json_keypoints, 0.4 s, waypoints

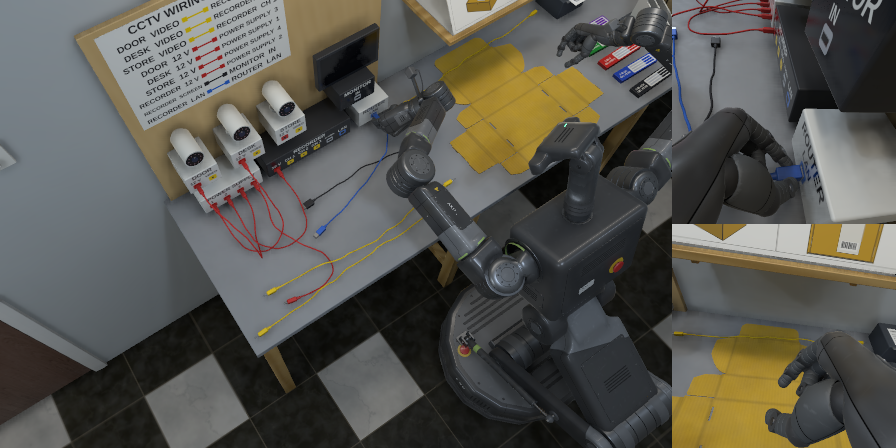R 462 -300 1056, 11 46 -88, 97 -24 0, 14, tips 14 27 124, 15 67 125, 7 44 74, -10 40 66, -21 39 59. L 717 129 844, 69 3 -72, 16 -98 11, 1, tips 13 -36 124, 16 -59 125, 7 -45 64, -10 -43 56, -22 -42 52. Base. Camera -126 793 2246, 39 -23 -89, -55 -83 -3
{"right": {"points": [448.6, -354.7, 1161.8, 445.7, -295.4, 1056.1, 478.5, -303.7, 1056.0], "thumb": [14.3, 26.7, 124.3], "index": [15.2, 67.3, 125.1], "middle": [6.6, 43.8, 74.1], "ring": [-9.7, 40.4, 66.2], "little": [-20.9, 38.8, 59.3]}, "left": {"points": [634.1, 125.3, 930.6, 718.8, 118.6, 845.3, 715.4, 139.2, 842.9], "thumb": [12.7, -35.7, 123.7], "index": [15.7, -58.9, 125.3], "middle": [6.7, -44.6, 63.5], "ring": [-10.0, -42.8, 56.3], "little": [-21.9, -41.6, 51.6]}, "base": [0.0, 0.0, 0.000]}

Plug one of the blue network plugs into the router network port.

{"right": {"points": [449.5, -354.9, 1161.5, 446.8, -295.8, 1055.7, 478.9, -303.8, 1055.6], "thumb": [14.5, 26.8, 124.3], "index": [15.1, 67.0, 125.1], "middle": [6.6, 43.6, 74.0], "ring": [-9.7, 40.5, 66.3], "little": [-20.6, 38.7, 59.2]}, "left": {"points": [641.4, 124.2, 929.4, 726.4, 117.9, 844.3, 723.0, 137.5, 841.8], "thumb": [22.2, -64.3, 111.4], "index": [21.6, -30.3, 111.3], "middle": [6.7, -44.8, 63.2], "ring": [-10.0, -43.0, 55.8], "little": [-21.9, -41.6, 50.5]}, "base": [0.1, -0.1, 0.000]}
